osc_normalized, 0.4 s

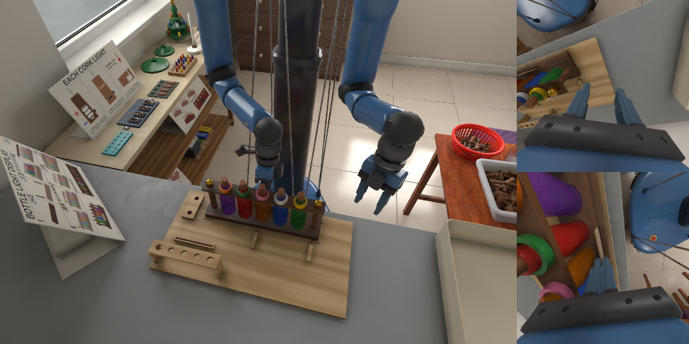R 346 1 89, 17 0 -99, -99 0 -17, 2. L 397 289 198, 18 -9 -98, 48 88 0, 46. Base. Camera 936 157 855, -65 -20 -74, -26 96 -3

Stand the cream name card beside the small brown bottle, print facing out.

[-0.023, 0.002, -0.022, -0.002, -0.005, -0.003, 1.00, 0.000, 0.000, 0.000, 0.000, 0.000, 0.000, 0.03, 0.000, 0.000, 0.000]
